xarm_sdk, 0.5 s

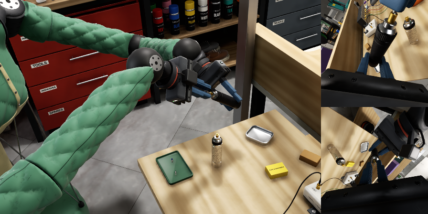R 843 7 210, 60 49 -64, -9 83 55, 14. L 914 67 134, 74 -49 -47, -62 -22 -75, 27. Camera 971 -759 778, -25 74 -62, 96 25 -9
right.set_servo_cartesian([842.8, 7.3, 210.4, 139.1, 32.6, 161.1])
right.set_gripper_position(109)
left.set_servo_cartesian([913.7, 66.7, 134.2, -121.9, -27.7, -107.2])
left.set_gripper_position(208)

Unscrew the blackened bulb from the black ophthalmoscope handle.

right.set_servo_cartesian([843.4, 7.7, 210.2, 131.9, -18.0, 113.7])
left.set_servo_cartesian([913.6, 67.0, 134.2, -121.9, -27.8, -107.2])
left.set_gripper_position(1)
